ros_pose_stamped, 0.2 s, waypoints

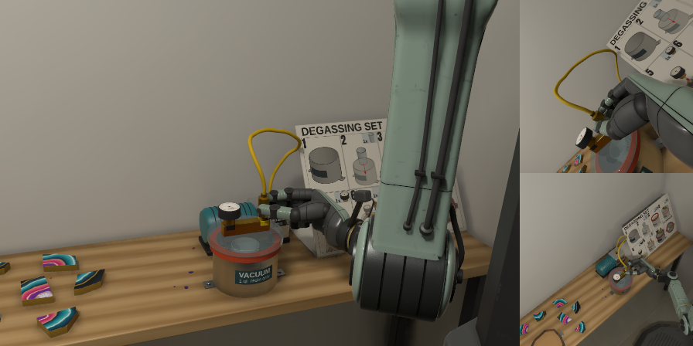R 505 -125 159, 67 74 -5, 74 -67 1, 17, tips 24 31 150, 31 66 151, 9 68 150, -13 51 69. Camera -235 414 578, 77 -53 -36, -56 -83 3
pose: {position: {x: 0.5049, y: -0.1253, z: 0.1588}, orientation: {x: -0.661, y: -0.295, z: -0.631, w: 0.278}}
gripper: {position: 0.0174}
thumb: {thumb_x: 0.0239, thumb_y: 0.0308, thumb_z: 0.1496}
index: {index_x: 0.0310, index_y: 0.0664, index_z: 0.1507}
middle: {middle_x: 0.0086, middle_y: 0.0681, middle_z: 0.1503}
ring: {ring_x: -0.0135, ring_y: 0.0513, ring_z: 0.0689}

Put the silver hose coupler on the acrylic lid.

pose: {position: {x: 0.5054, y: -0.1257, z: 0.1579}, orientation: {x: -0.663, y: -0.292, z: -0.630, w: 0.280}}
gripper: {position: 0.0184}
thumb: {thumb_x: 0.0249, thumb_y: 0.0311, thumb_z: 0.1495}
index: {index_x: 0.0308, index_y: 0.0673, index_z: 0.1506}
middle: {middle_x: 0.0084, middle_y: 0.0689, middle_z: 0.1500}
ring: {ring_x: -0.0135, ring_y: 0.0513, ring_z: 0.0678}
